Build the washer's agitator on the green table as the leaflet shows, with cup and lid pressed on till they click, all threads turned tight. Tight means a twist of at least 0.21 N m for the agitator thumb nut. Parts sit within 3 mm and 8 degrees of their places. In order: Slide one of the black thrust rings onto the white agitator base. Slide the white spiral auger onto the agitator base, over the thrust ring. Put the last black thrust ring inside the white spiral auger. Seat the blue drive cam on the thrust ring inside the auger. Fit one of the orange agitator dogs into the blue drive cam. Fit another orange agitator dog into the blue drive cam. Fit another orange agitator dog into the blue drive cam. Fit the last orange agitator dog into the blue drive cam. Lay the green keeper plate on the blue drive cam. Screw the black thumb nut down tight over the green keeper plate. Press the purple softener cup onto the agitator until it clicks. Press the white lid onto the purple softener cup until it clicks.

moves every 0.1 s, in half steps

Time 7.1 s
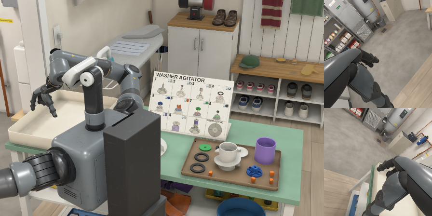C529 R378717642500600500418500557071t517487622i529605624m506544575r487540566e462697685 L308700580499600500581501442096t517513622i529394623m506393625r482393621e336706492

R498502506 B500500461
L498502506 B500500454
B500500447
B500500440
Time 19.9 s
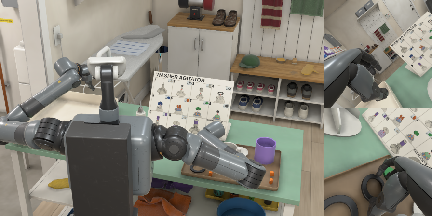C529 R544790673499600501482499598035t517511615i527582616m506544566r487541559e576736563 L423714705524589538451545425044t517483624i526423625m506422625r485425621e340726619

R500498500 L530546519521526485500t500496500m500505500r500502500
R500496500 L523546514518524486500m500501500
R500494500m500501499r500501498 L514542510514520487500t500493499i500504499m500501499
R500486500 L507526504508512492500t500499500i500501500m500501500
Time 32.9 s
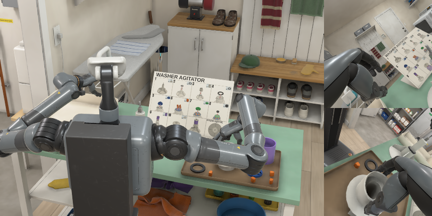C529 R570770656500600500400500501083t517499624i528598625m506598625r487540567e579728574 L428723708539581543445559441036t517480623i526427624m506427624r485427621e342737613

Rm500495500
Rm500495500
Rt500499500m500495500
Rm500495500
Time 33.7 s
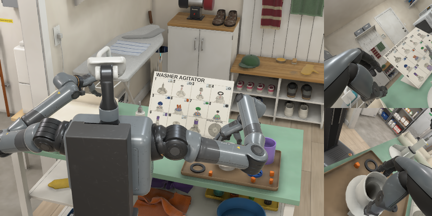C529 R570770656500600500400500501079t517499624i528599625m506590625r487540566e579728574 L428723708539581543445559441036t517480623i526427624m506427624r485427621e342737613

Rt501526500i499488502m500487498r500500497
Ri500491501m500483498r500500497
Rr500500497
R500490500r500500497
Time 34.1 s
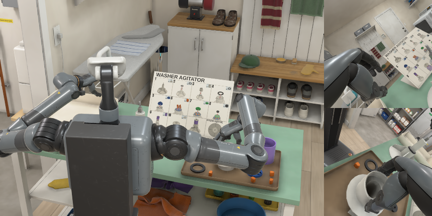C529 R570770656500600500400500501072t517502625i528592627m506591625r487540562e579728574 L428723708540581543445559441036t517480623i526427624m506427624r485427621e342737613

R500476500r500500497
R498454501500502500500
R492434506r500501497
R480418513502504501500e507470512
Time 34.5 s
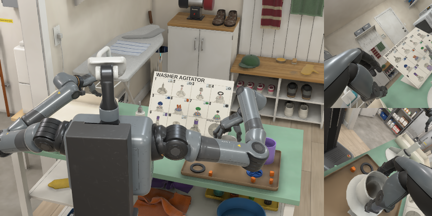C529 R569759657500600500400500502072t517502625i528592627m506591625r487541558e579725574 L429723708539581543445559441036t517480623i526427624m506427624r485427621e342737613

R465414524499506502500e505468520
R450414530499508502500t500523500r500501499
R441418534500508500500
R435426534500508500500
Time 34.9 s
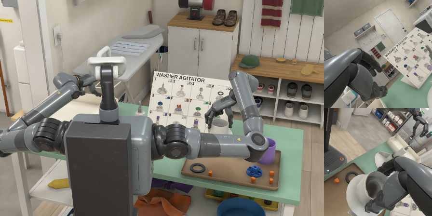C529 R558741663500600500400500507072t517502625i528592627m506591625r487542557e580719580 L428723708539581543445559441036t517480623i526427624m506427624r485427621e342737613

R429428535502508501500
R425432534501508502500
R421438531499506502500
R418440528500506500500
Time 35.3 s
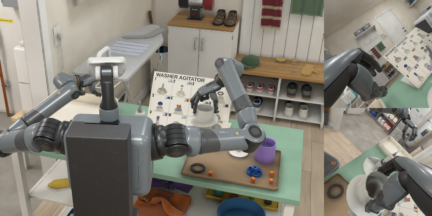C529 R542727670500600500401500513072t516502625i528592627m506591625r487542557e578716590 L428723708539581543445559441036t517480623i526427624m506427624r485427621e342737613

R415442525502508501500
R413442524501508502500
R411446522501508502500
R412448526502508501500
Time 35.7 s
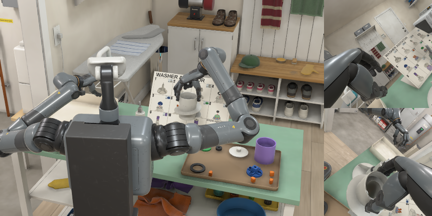C529 R523715676500600500402500519072t516502625i528592627m506591625r487542557e575713602 L428723708539581543445559441036t517480623i526427624m506427624r485427621e342737613

R413450530500506500500
R412452534500506500500
R412456536501508502500
R410458536501508502500
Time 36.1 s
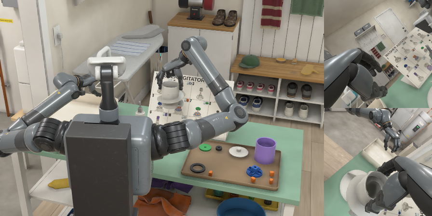C529 R504706683500600500403500524072t516502625i528592627m506591625r487542557e566709617 L428723708539581543445559440036t517480623i526427624m506427624r485427621e342737613

R410462534502508501500
R407466537502508501500
R407472539501506502500
R410484536499506502500
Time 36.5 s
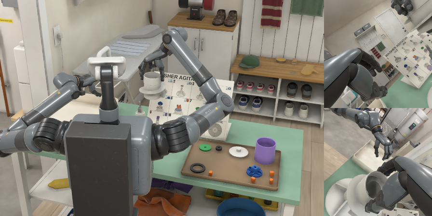C529 R483699691500600500404500529072t516502625i528592627m506591625r487542557e554704630 L428723708539581543445559441036t517480623i526427624m506427624r485427621e342737613

R418500534500506500500e451484535 Le500502500
R439516527502506501500
R463528515
R484528506502504501500
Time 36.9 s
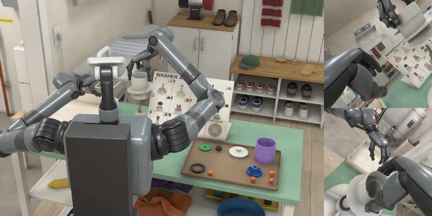C529 R471703696500600500405500532072t516502625i528592627m506591625r487542557e546702635 L428723708540581543445559441036t517480623i526427624m506427624r485427621e342738613

hold
R502502501
hold
hold
R501508496499500502500
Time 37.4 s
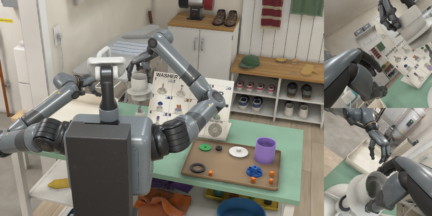C529 R471704696500600500406500533072t516502625i528592627m506591625r487542557e546703635 L428723708540581543445559441036t517480623i526427624m506427624r485427621e342738613

R500524492
R500542492
R501556496
R500560500
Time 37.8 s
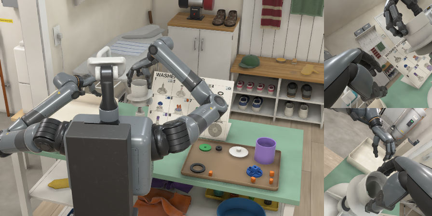C529 R471712695499600500406499533072t516502625i528592627m506591625r487542557e549709633 L428723708540581543445559441036t517480623i526427624m506427624r485427621e342738613

R500552500
R500536500
R501524498t501522499i500495500r500501499
R501522498
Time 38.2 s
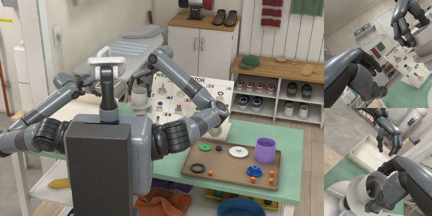C529 R471722695499600500406499533072t516502625i528591627m506591625r486542557e550714632 L428723708540581543445559441036t517480623i526427624m506427624r485427621e342738613

R500524500
R500538500
R500554500
R501564498
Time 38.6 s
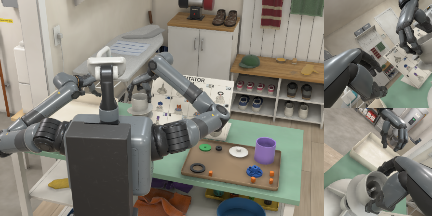C529 R471730695499600500406499533072t516502624i528591626m506591625r486543556e552718630 L428723708540581543445559441036t517480623i526427624m506427624r485427621e342738613

R501564498e510524486
R500554500
R500536500
R500522500
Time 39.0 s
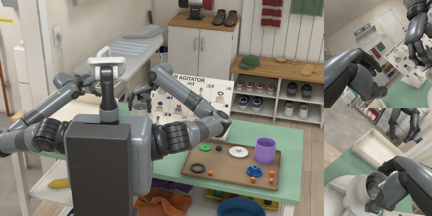C529 R471742695499600500406499533072t517502624i528592626m506591625r486543556e553723627 L428723708540581543445559441036t517480623i526427624m506427624r485427621e342738613

R500512500
R500506500
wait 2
Rt500521500i501495501
Rt500510501i500498501m500492500
Rt500499500i500500499m500500501
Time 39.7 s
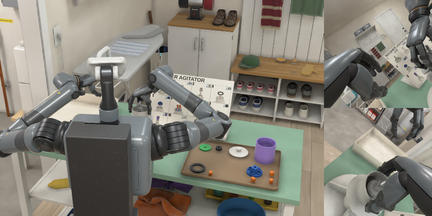C529 R471744695499600500406499533073t517502624i528592627m506591625r486543556e553723627 L428723708540581543445559441036t517480623i526427624m506427624r485427621e342738613

Ri500501500m500501500
Rt500499500i500502500m500502500
Rt500499500i500503500m500502499
Rt500497500i500503500m500503500
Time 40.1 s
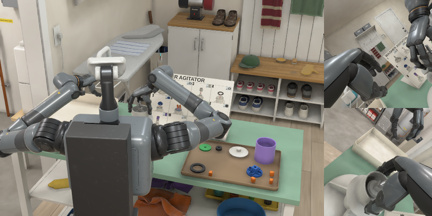C529 R471744695499600500406499533078t517499624i528595626m506594625r486543556e553723627 L428723708540581543445559441036t517480623i526427624m506427624r485427621e342738613

Rt500494500i501507499m500508500r500498504
Rt500494500m500507500r500499505
Rr500499505
Rt500498500r500499506
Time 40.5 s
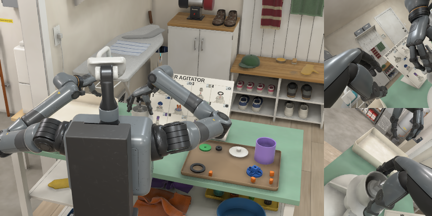C529 R471744695499600500406499533091t516493624i529601625m506601625r487542561e553723627 L428723708540581543445559441036t517480623i526427624m506427624r485427621e342738613

hold
Rr500499504
R500492500
R500478500
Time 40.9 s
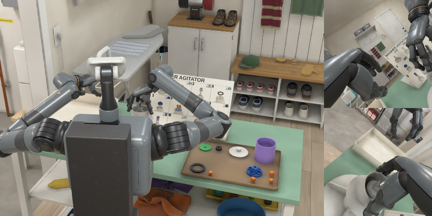C529 R471743695499600500406499533092t516493623i529601625m506602625r487540566e553723627 L428723708540581543445559441036t517480623i526427624m506427624r485427621e342738613

R501466498r500500501
R501464498
R500474500
hold
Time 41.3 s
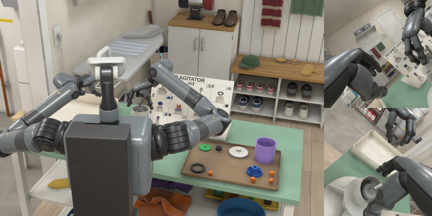C529 R472736695499600500406499533092t516492623i529601625m506602625r487540567e553720628 L428723708540581543445559441036t517480623i526427624m506427624r485427621e342738613

hold
hold
Rm500498500
Rt500498500i500501500m500483498
Rt500497499i500503499m500455481
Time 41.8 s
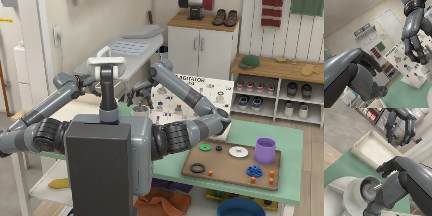C529 R471736695499600500406499533088t516491623i529601625m506590624r487540567e552720629 L428723708540581543445559441036t517480623i526427624m506427624r485427621e342738613

Rt501496499i501504499m500451463
Rt501497499m500464459
Rm500486473
hold
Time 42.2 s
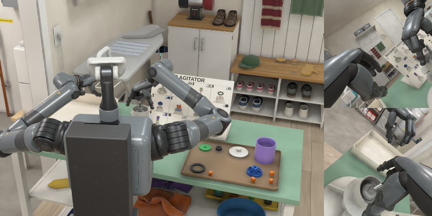C529 R471736695499600500406499533070t517488622i529605624m506545581r487540567e552720629 L428723708540581543445559441036t517480623i526427624m506427624r485427621e342738613

Rm500498494
Rm500499495
hold
hold
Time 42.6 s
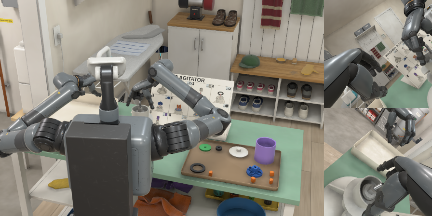C529 R471736695499600500406499533070t517487622i529605624m506543575r487540567e552720629 L428723708540581543445559441036t517480623i526427624m506427624r485427621e342738613

R503474497t500508502i500494501
R511450490t500514502i499488501
R538442473t500516498i499485499
R566454456t500512495i499488495
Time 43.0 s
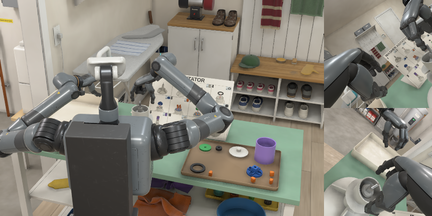C529 R477727691499600500406499533047t517503623i528590624m506543575r487540567e555717627 L428723708540581543445559441036t517480623i526427624m506427624r485427621e342738613

R591486440t500508494i500492496
R603520433t500512500i499488499m500500499r500500499
R605548435t500500499i500499497m500501500r500499500
R599562446t500503499i500497499r500500499e562506394
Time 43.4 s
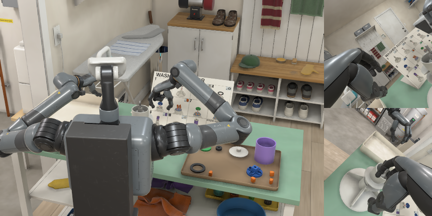C529 R498732678499600501406498533035t517511619i527581620m506544574r487540567e570719610 L429723708540581543445559441036t517480623i526427624m506427624r485427621e342738613

R599574464t501513497i499488498m500500498r500500498
R599580479t500497498i500502497m500500501r500501500
R593582469t500500501i500500499m500499500
R588582449t500507500i500493498m500500498r500500498
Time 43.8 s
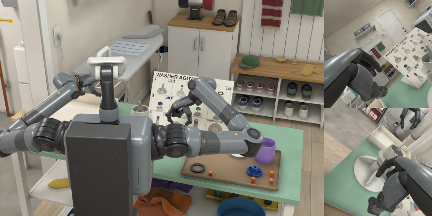C529 R518749671498600500406498533031t517513618i527579618m506544574r487541566e578720589 L428723708540581543445559441036t517480623i526427624m506427624r485427621e342738613

R578580432t500497499i501503500m500500501r500500501
R569580428t500502499i500497499m500500499r500500499
R560584431t501508498i500493497m500500497r500500497
R550584437t501515498i499486496m500500497r500500497
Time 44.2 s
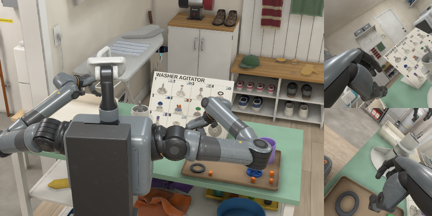C529 R533767656498600501406498533019t518521618i526571616m506544572r487541563e581719568 L428723708540581543445559441036t517480623i526427624m506427624r485427621e342738613

R535574454t500510498i499492498m500500497r500500497
R520560470t500503497i500498498m500500497r500500497
R508534488t499503495i500492495m500500504r500500504
Rt499502492i500497495
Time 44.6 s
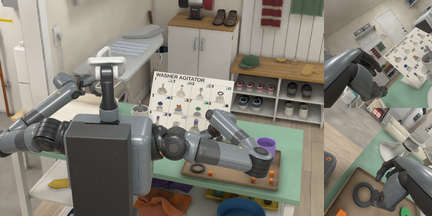C529 R537777651498600500406498533007t518529613i525561611m506543572r487540564e580722560 L428723708540581543445559441036t517480623i526427624m506427624r485427621e342738613

R500500500t499496494i500504497r500500505
Rt499489497i501513499
Rt500484500i502517501
Rt500484507i501516507
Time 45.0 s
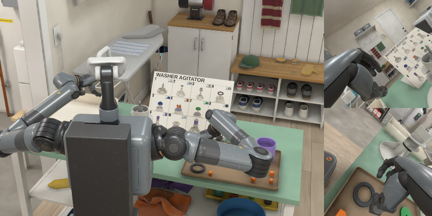C529 R537777651498600500406498533026t517517609i527576610m506544575r487540567e580722560 L428723708539581543445559441036t517480623i526427624m506427624r485427621e342738613

Ri501511507
hold
R500502500
R500504500
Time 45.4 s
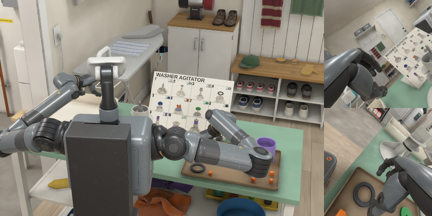C529 R537777651498600500406499533038t517509615i527584617m506544575r487540567e580722560 L428723708540581543445559441036t517480623i526427624m506427624r485427621e342738613

R500508500
R500510500
R500510500
R500508500
